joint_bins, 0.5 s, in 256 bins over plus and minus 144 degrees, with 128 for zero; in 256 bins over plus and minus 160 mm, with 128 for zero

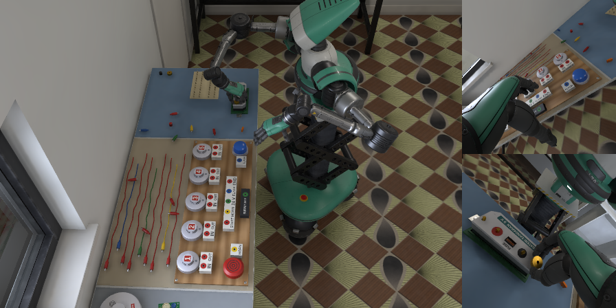R joints 102 24 -97 85 127 -100 -113, 412 -51 68, 0 -1 -100, -100 10 0, 21, tips 15 28 124, 24 64 126, 6 65 126, -10 40 66, -21 40 59. L joints 100 110 -60 128 105 -77 7, 359 375 245, 0 0 -100, -97 26 0, 96, tips 15 12 123, 21 -106 124, 4 -106 125, -13 -107 122, -28 -104 102. Torso joints 218. Base. Camera 708 1504 1563, -10 -63 -77, -98 20 -4

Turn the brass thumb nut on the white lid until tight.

128 134 128 133 130 137 142 9 129 137 124 127 126 126 128 127 126 128 128 126 128 128 126 128 128 128 128 128 128 128 255 128 128 128 128 128 128 128 128 128 128 128 128 128 128 128 129 128 128 128
